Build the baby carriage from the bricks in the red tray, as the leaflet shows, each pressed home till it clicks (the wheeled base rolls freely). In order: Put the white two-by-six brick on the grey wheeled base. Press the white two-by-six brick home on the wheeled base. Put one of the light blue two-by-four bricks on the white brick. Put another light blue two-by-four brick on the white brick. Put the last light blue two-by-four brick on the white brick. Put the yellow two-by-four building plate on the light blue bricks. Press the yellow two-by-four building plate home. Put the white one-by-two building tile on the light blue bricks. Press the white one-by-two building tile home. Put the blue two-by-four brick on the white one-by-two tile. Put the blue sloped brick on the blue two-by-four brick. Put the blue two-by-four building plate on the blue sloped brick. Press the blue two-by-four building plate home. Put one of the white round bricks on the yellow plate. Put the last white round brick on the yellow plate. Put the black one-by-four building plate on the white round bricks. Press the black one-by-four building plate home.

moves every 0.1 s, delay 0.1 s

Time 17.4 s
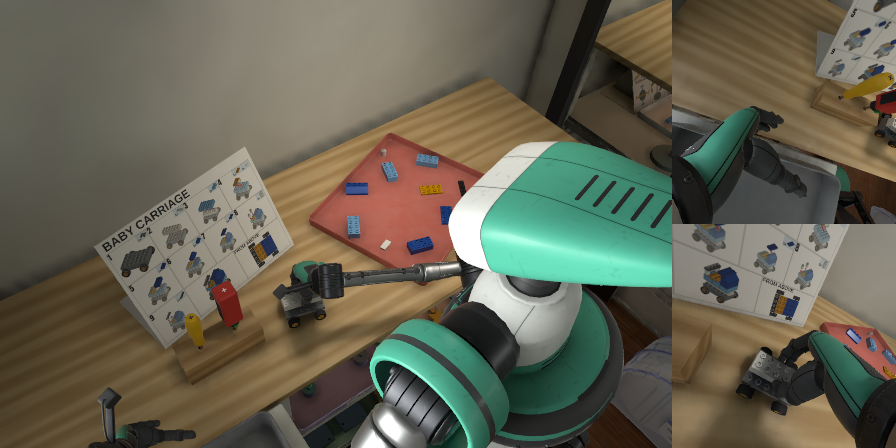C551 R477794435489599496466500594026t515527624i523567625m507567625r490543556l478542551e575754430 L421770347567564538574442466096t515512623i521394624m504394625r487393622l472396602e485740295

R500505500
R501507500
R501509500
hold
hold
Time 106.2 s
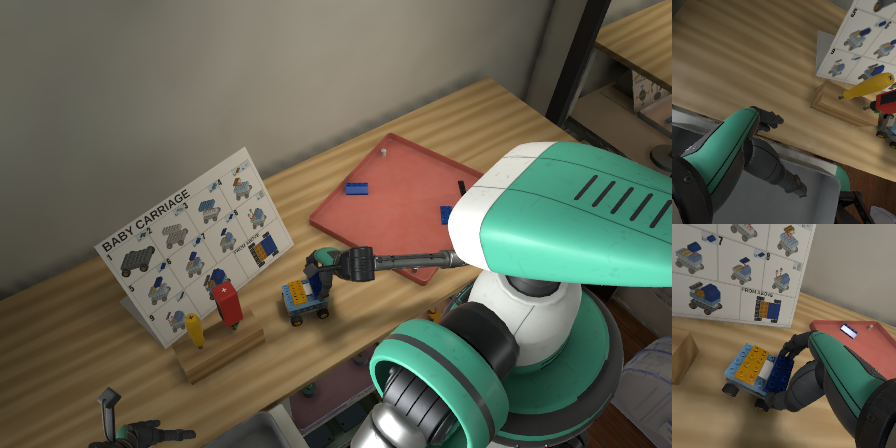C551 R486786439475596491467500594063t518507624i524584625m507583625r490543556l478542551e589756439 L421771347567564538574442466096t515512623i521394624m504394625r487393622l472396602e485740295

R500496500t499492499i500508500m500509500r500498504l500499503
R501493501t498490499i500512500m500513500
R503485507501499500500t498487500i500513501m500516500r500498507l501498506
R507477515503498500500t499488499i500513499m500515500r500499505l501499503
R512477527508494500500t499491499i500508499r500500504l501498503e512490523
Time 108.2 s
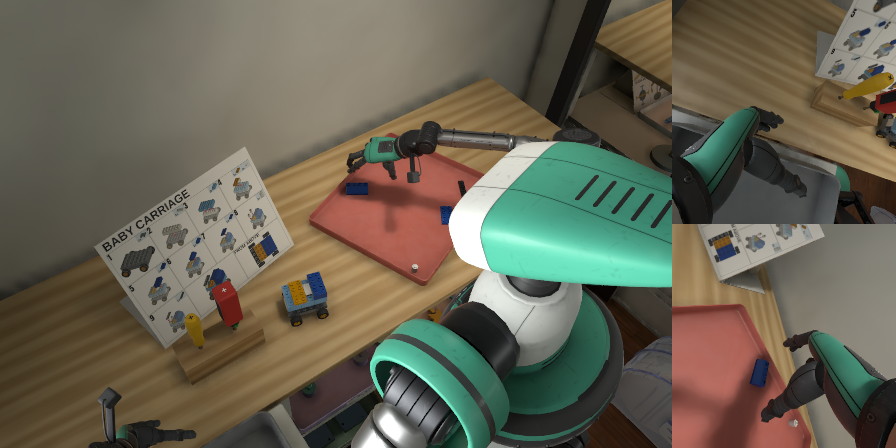C551 R523779526492595530401488512096t515487623i524606624m507606625r490541566l479539560e625715475 L421770347567564538574442466096t515512623i521394624m504394625r487393622l472396602e486740295

R512528529507492490500
R507528518505496495500
R504526509503498498500
R502520504501499499500
R501512501
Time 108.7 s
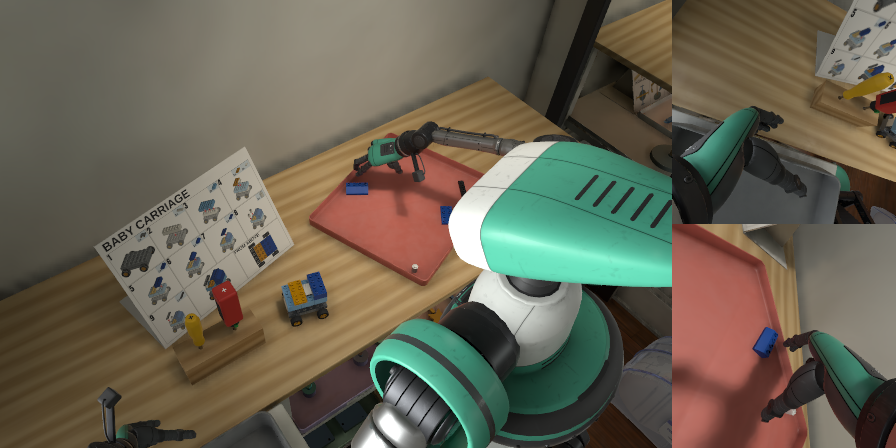C551 R529794538500593537400500500096t515487623i524606624m507606625r490541566l479539560e616719475 L421770347567564538574442466096t515512623i521394624m504394625r487393622l472396602e486740295

hold
hold
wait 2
R499503500500499500500
R498507501
R498508501500499500500
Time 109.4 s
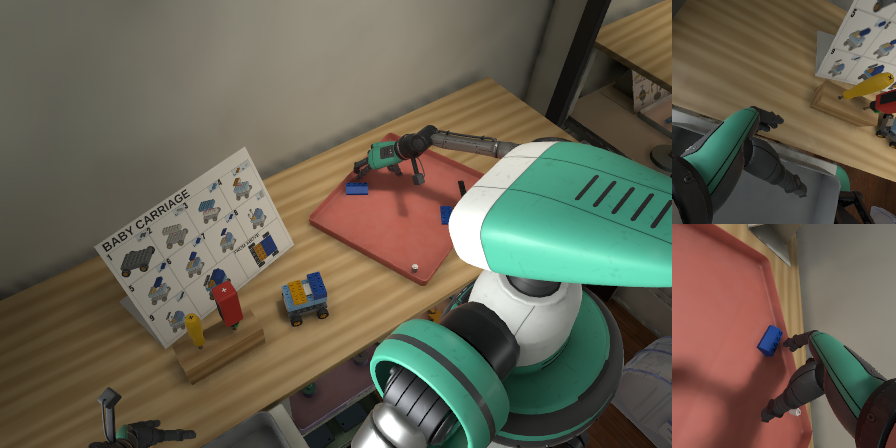C551 R529796539500593537400500500096t515487623i524606624m507606625r490541566l479539560e614721474 L421770347567564538574442466096t515512623i521394624m504394625r487393622l472396602e485740295

R500506500
R502503497
R504502494
R505501492
R505500490e511494501
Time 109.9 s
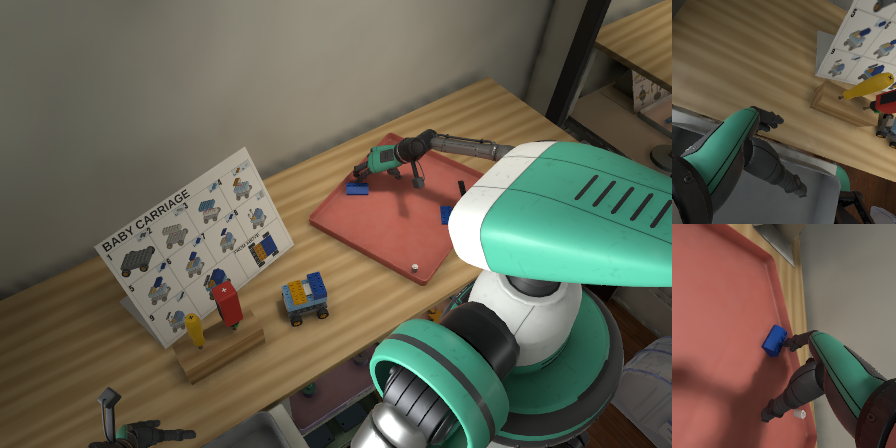C551 R529799538500593537400500499096t515487623i524606624m507606625r490541566l479539560e614722474 L421770347567564538574442466096t515512623i521394624m504394625r487393622l472396602e485740295

R506500490
R505499490
R505500492
R503500494
R503500495
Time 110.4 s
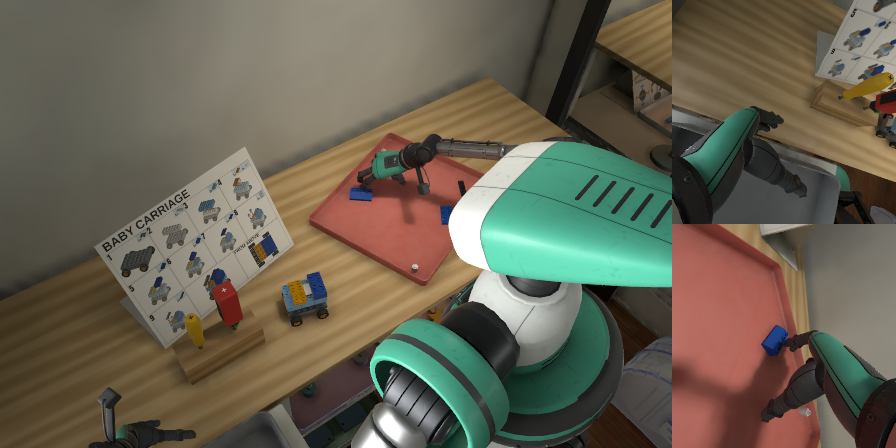C551 R531799533500593537400500499096t515487623i524606624m507606625r490541566l479539560e619720474 L421770347567564538574442466096t515512623i521394624m504394625r487393622l472396602e485740295

R503500495
R502499496
R501497499
R500495500
R500494500
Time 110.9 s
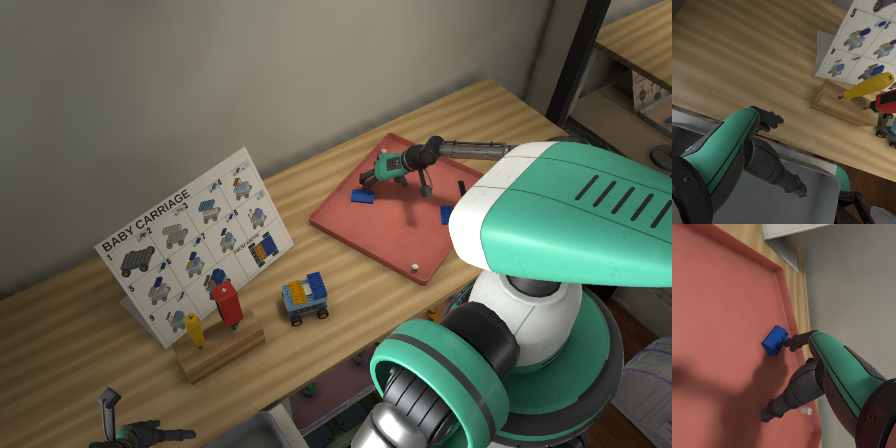C551 R533798531500593537400500499096t515487623i524606624m507606625r490541566l479539560e622719474 L421770347567564538574442466096t515512623i521394624m504394625r487393622l472396602e486740295

R500496500
R500498500
hold
hold
R489493497498503500500t500505501i500492501m500494500
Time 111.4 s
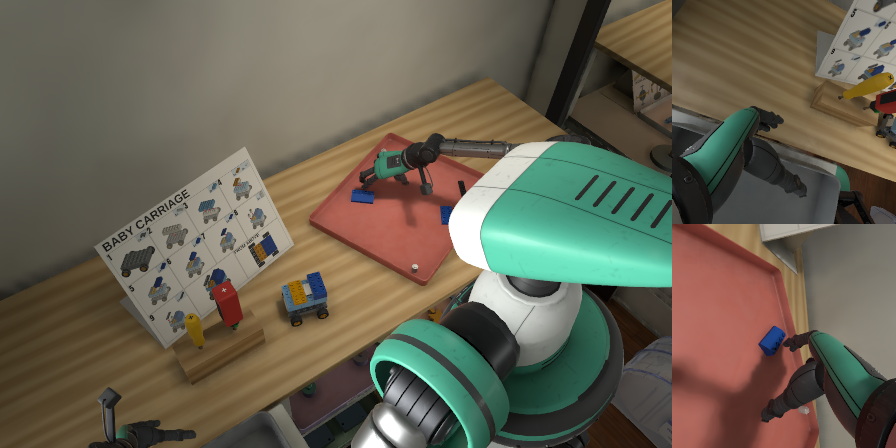C551 R533797531500593537400500499096t515487623i524606624m507606625r490541566l479539560e622719474 L421770347567564538574442466096t515512623i521394624m504394625r487393622l472396602e486740295

R478487493495506501500t500511501m500488500
R470489490494507501500t500509501i500493501
R469498490493508500500t500506500i500495500m500495500
R474505493494507500500t500505501m500498500
R484509495496505500500t500515501i500491501m500494500r500500498l500501498
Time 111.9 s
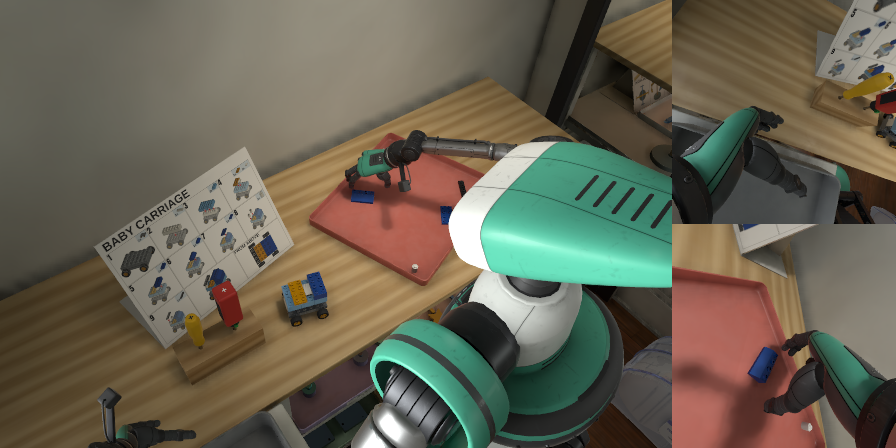C551 R520794526503596528401500510083t515498624i524596625m507595625r490541566l479539560e614720475 L421770347567564538574442466096t515512623i521394624m504394625r487393622l472396602e486740295

R493506498t500503500i500499500m500498500r500499500l500501500
R498502499500501500500t500497499i500501500m500501500r500500501
Rm500503500l500500501
hold
hold
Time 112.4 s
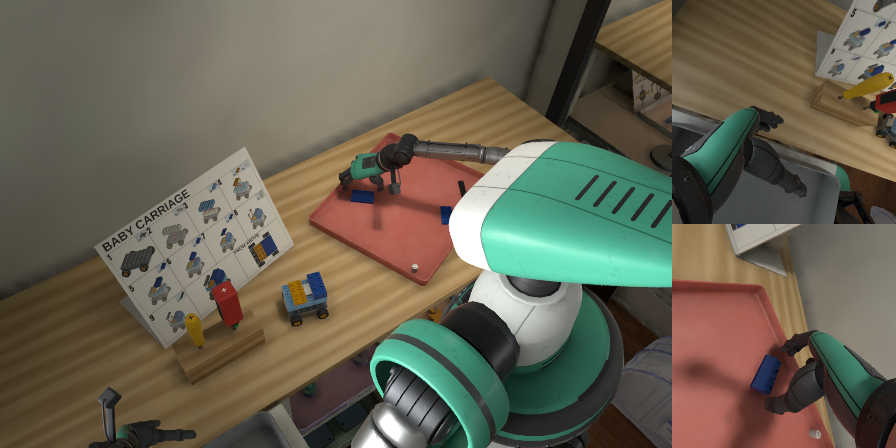C551 R517796525504597525401500514079t515500624i524594626m507594625r490540566l478540559e609722474 L421770347567564538574442466096t515512623i521394624m504394625r487393622l472396602e486740295

R500508500t500504500i500498500m500497500
R501515499t500507500i500496500m500495500
R500515499m500495500
R500511500t500506500i500496500m500495500
R500506500t500506500i500496500m500495500
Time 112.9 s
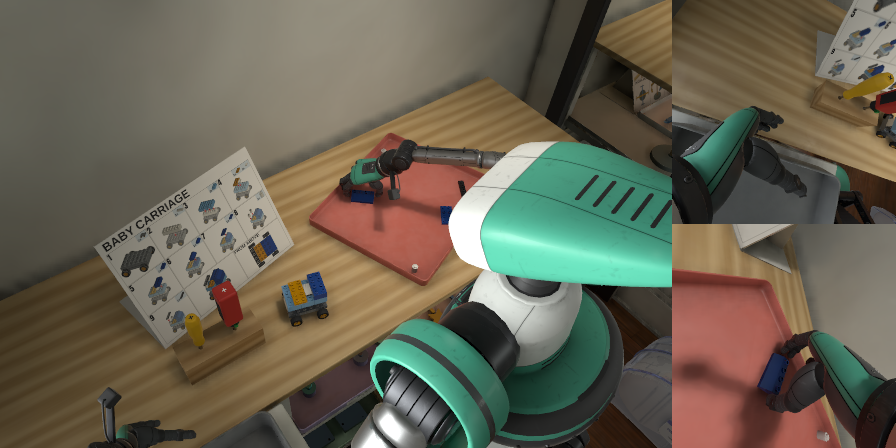C551 R517801525504597525401500514070t515506624i524590626m507590625r490541566l478539559e608724474 L421770347567564538574442466096t515512623i521394624m504394625r487393622l472396602e486740295

R500503500t500506500i500496500m500495500
R500501499t500505500i500496500m500495500
R500501499t500500501i500496500m499500500
Ri500496500
Rt501509500i500497500m500496500r500500499
Rt502527496i499490500m500487498r500500497l501500498
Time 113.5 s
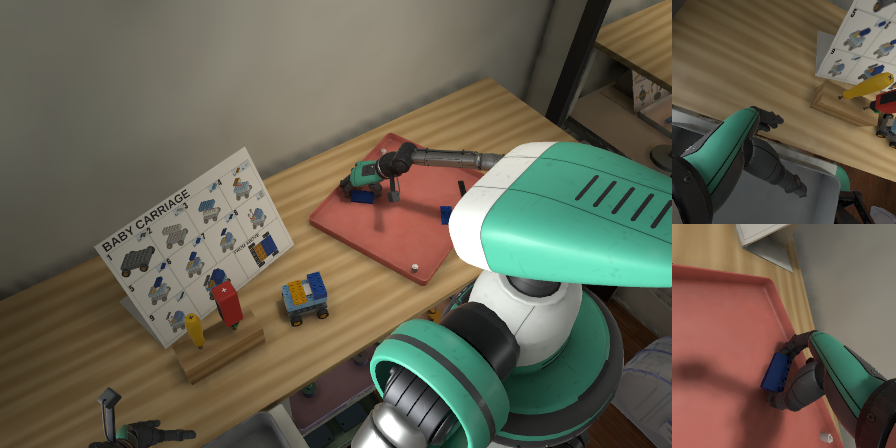C551 R517803525504597526401500514063t515508625i524585626m506586625r490541566l478539559e607725473 L421770347567564538574442466096t515512623i521394624m504394625r487393622l472396602e486740295

Rt504543489i499482498m500480496
Rt504545486i498478497m500478494r500500497l501500497
Rt503545486i498476496m500476494r500500497
Rt503544486r500500497l500500498
Rr500500497l500500498
R500498500m499476494r500500497l500500498
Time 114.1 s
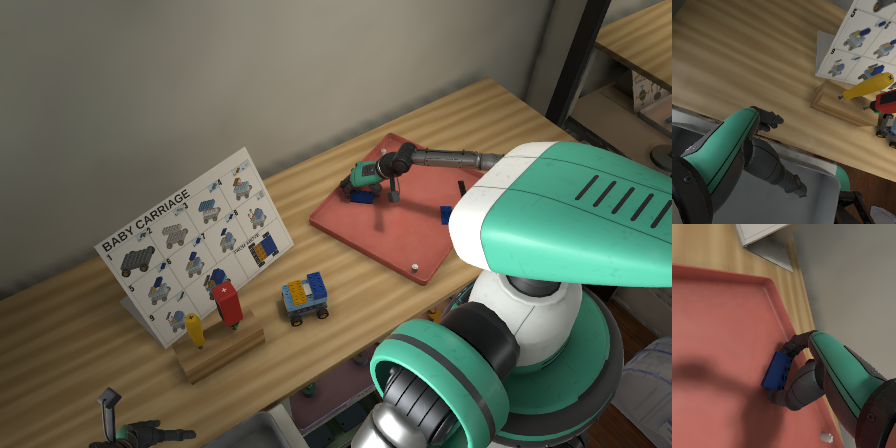C551 R517803525504597526401500514057t515513625i523585625m507585625r490540562l479540556e607725473 L421770347567564538574442466096t515512623i521394624m504394625r487393622l472396602e486740295

R500488499
R499476496500499501500r500501497l500501498e510488506
R497466488501495503500
R495463479501489505500
R492467470501481507500r499501499l500501498
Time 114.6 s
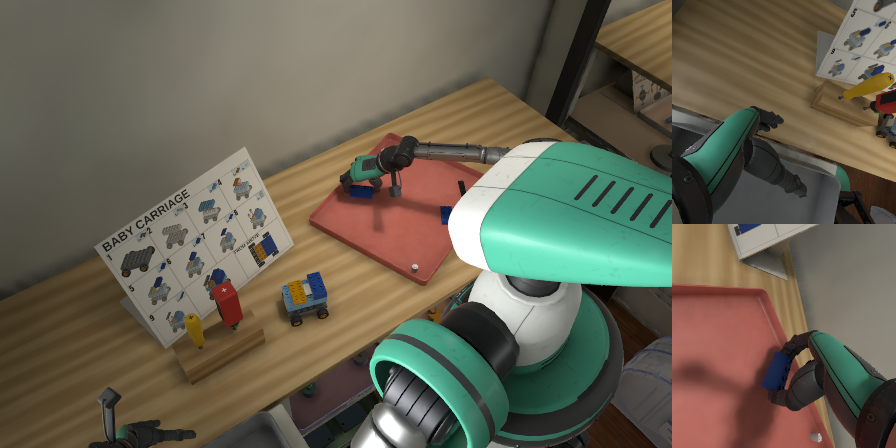C551 R516794523501596526401498511057t515513625i523585625m506585625r490541558l479540553e612721475 L421771347567564538574442466096t515512623i521394624m504394625r487393622l472396602e485740295

R490474463501474508500
R488480459502471506500
R487484457502470504500r500501499
R486489455503469500500
R484490454504469498500
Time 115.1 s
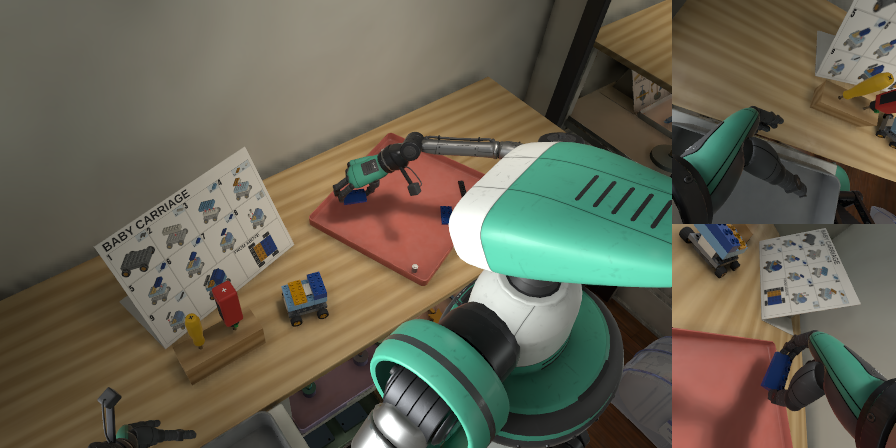C551 R510781503479594525407488466057t515513625i523585625m506585625r490542557l478541551e618718475 L421770347567564538574442466096t515512623i521394624m504394625r487393622l472396602e485740295

R484491454504470496500
R484494454504470495500e475501501
R484495454504470495500e471499501
R484496455505471496500
R485497455505471496500
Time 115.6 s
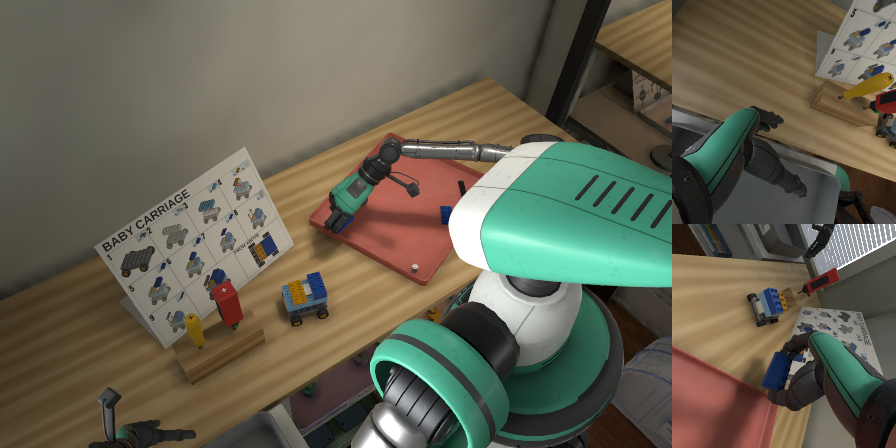C551 R501777479473594519439498421057t515513625i523585625m506585625r490542556l478541551e607719476 L421770347567564538574442466096t515512623i521394624m504394625r487393622l472396602e485740295

R485498456504471496500
R485499457503470496500
R485499458502470496500
R485499460500471496500
R487501463498472496500e457497484
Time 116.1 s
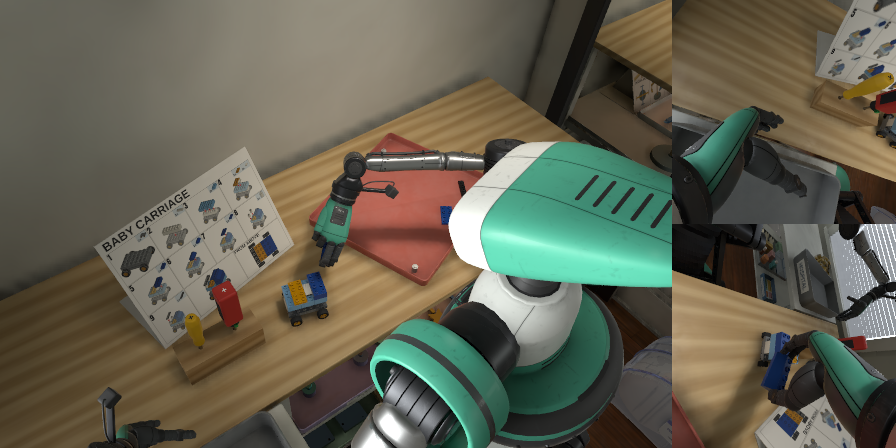C551 R492776455471595510490507401057t515513625i523585625m506585625r490542556l478541551e588720472 L421770347567564538574442466096t515512623i521394624m504394625r487393622l472396602e485740295

R489502470496476497500
R491503476495481497500
R493504483497489498500
R496504489499495499500
R499503495
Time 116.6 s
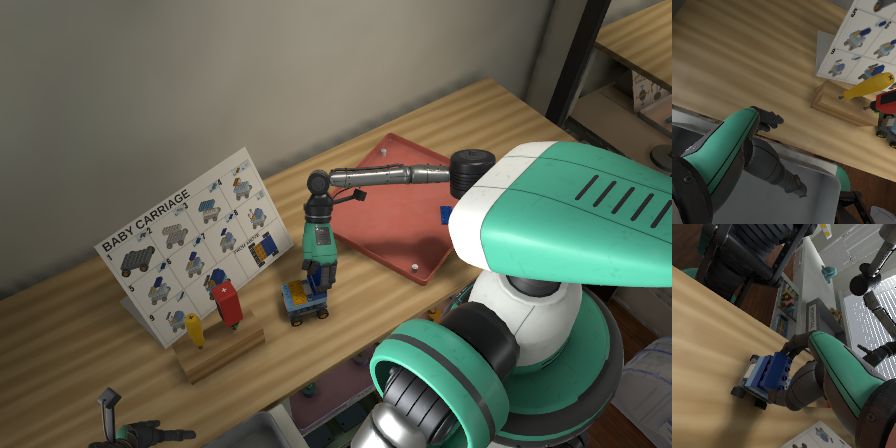C551 R487777439475597493529501404057t515513625i523585625m506585625r490542556l478541551e570720464 L421771347567564538574442466096t515512623i521394624m504394625r487393622l472396602e486740295

hold
hold
hold
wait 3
R500501502499500500500
R499502503
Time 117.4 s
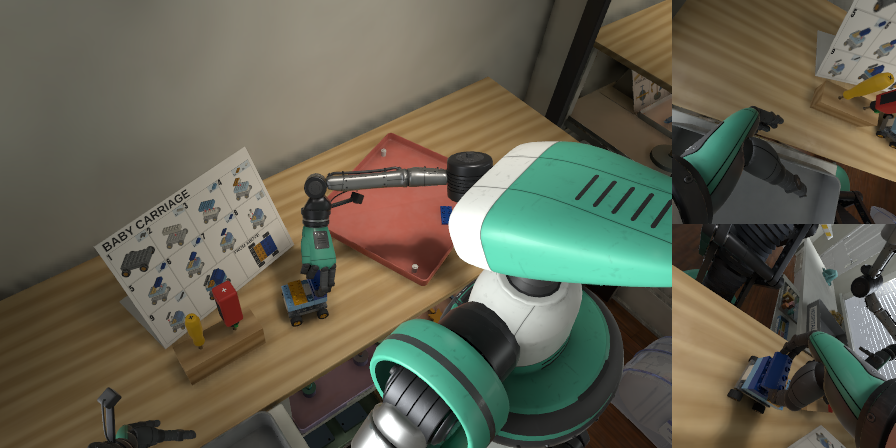C551 R486778438476597492531500405057t515513625i523585625m506585625r490542556l478541551e569721463 L421770347567564538574442466096t515512623i521394624m504394625r487393622l472396602e486740295

R499502503
R499501502
R499501501
R499502500
R500502500
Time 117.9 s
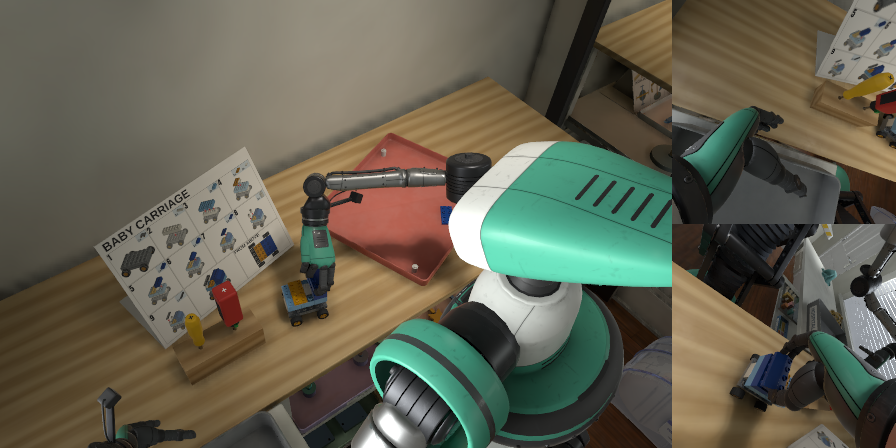C551 R486779439476597492531499405057t515513625i523585625m506585625r490542556l478541551e568721462 L421770347567564538574442466096t515512623i521394624m504394625r487393622l472396602e486740295

R500502500
R500502500
R500502500
R501503500
R501505500
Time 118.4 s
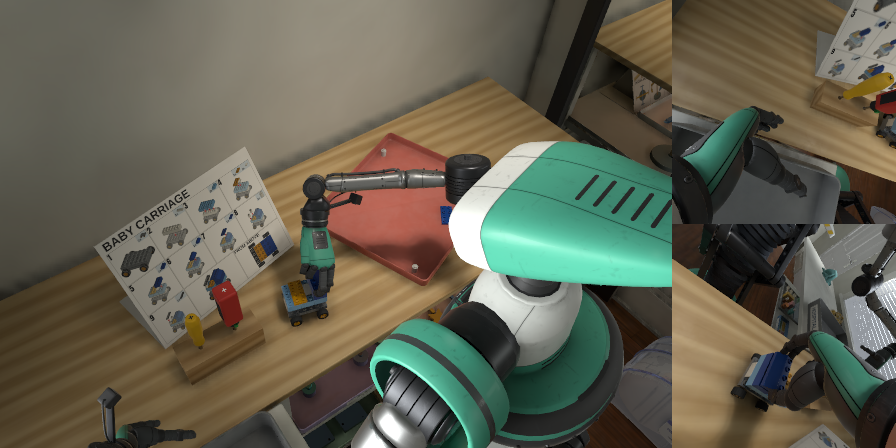C551 R486780439476597492531499405057t515513625i523585625m506585625r490542556l478541551e568721462 L421770347567564538574442466096t515512623i521394624m504394625r487393622l472396602e486740295

R501509501
R500512501500500499500
R501514501
R501514501
hold
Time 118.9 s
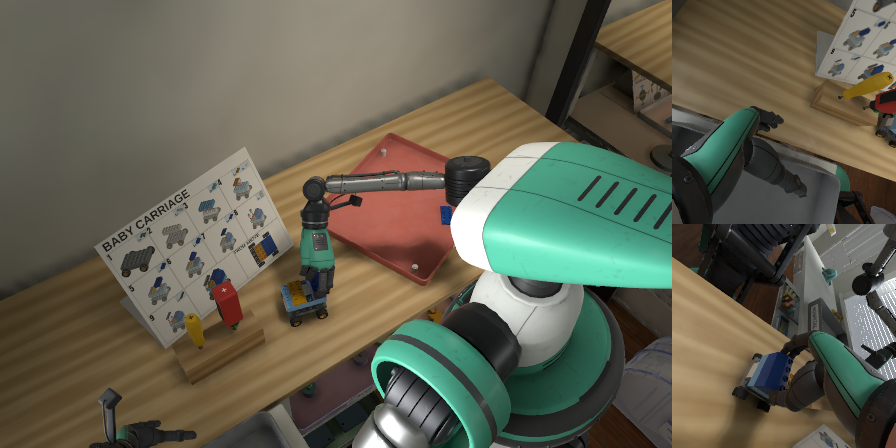C551 R486782439475597491530499405057t514512624i523584625m505584625r490542556l478541551e567722461 L421770347567564538574442466096t515512623i521394624m504394625r487393622l472396602e486740295

hold
R501508501t504535492i500483499m500483497
R501505501t501512499i500494500m500494499
R501502501t500499500i500501500m500501500
R501500501t500499500i500501500m500501500
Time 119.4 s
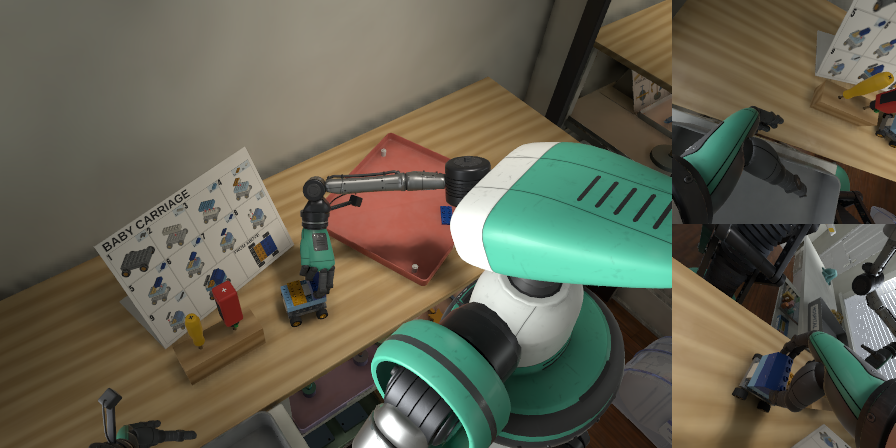C551 R486782439476597491530499405058t513511624i523584625m505584625r490542556l478541551e567722461 L421770347567564538574442466096t515512623i521394624m504394625r487393622l472396602e486740295

R501499501t500499500i500502500m500501500
R500498501t500499500i500502500m500502500
R500496501t500494500i500505500m500505500r500499501l500499501
R500494500t501490500i500508500m501510500r500497503l501498503
R500490500t501493500i501506500m501507500r500498506l501498505
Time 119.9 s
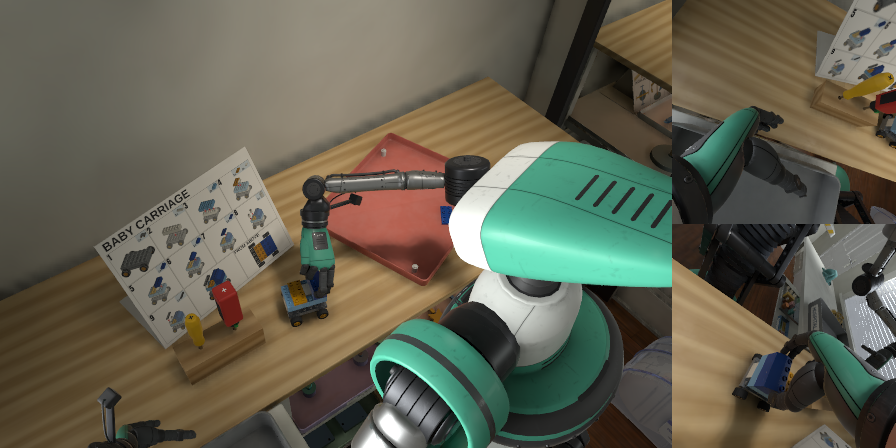C551 R486781439476597491531499405065t513508624i523588625m505588625r490542556l478541551e567722462 L421770347567564538574442466096t515512623i521394624m504394625r487393622l472396602e486740295

R500487500t502498500i501502500m501502500
R501483500i501498500m500497500r500500503e502491506
R501482500t501502500i500497500m500496500r500500502l500500502
R500488500r500500502
Rr500500502l500500502
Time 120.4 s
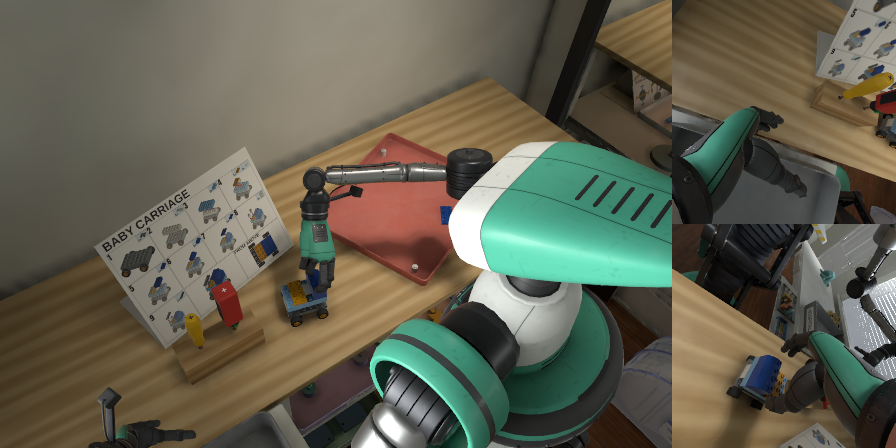C551 R486774439476597492531499405075t515502624i524592625m506592625r490540562l479539556e568718464 L421770347567564538574442466096t515512623i521394624m504394625r487393622l472396602e485740295

Ri500499500r500500502
Rr500500502l500500502
hold
Rt500499500i499502500m500494499r500500501
Rt500494500i497507500m499475491
Rt500489500i494512500m499461473
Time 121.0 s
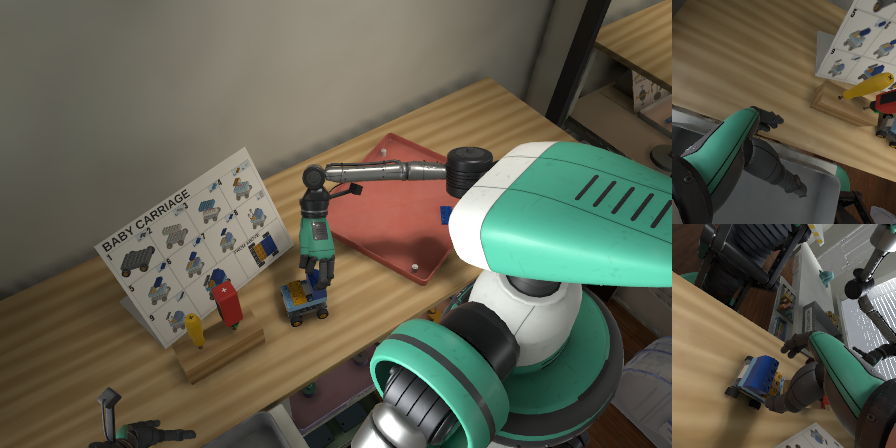C551 R486773439476597491531499405072t515503624i523591625m506588624r490540566l478539559e568718464 L421770347567564538574442466096t515512623i521394624m504394625r487393622l472396602e486740295

Rt500487499i493512499m500461460
Rt500490499i494508498m500477460
Ri498503499m500491479
Ri499502499m501498490
Rm501500496
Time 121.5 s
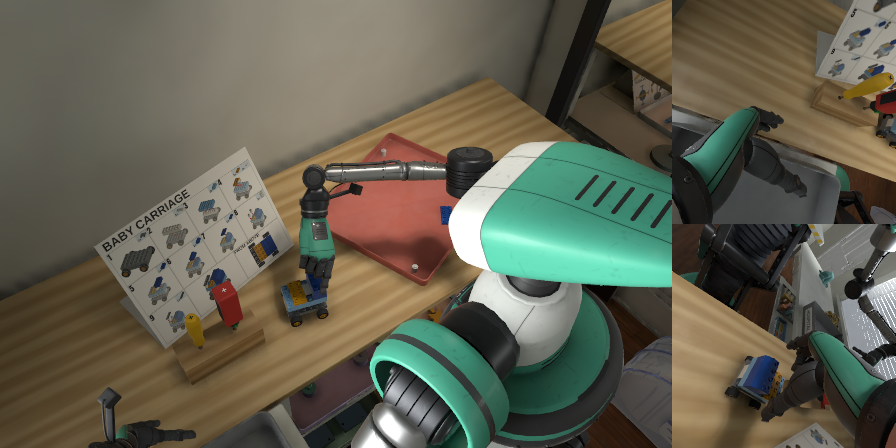C551 R486773439476597491531499405072t515488623i516605624m505544578r490540566l478539559e568718464 L421770347567564538574442466096t515512623i521394624m504394625r487393622l472396602e486740295

R502499501500501500500t500506502i499498501
R512498508502505501500t500511502i499494501m500500498
R524498517504510501500t500515501i500489501
R534499525505518501500i500487499
R540500529505524502500t500507496i500489493
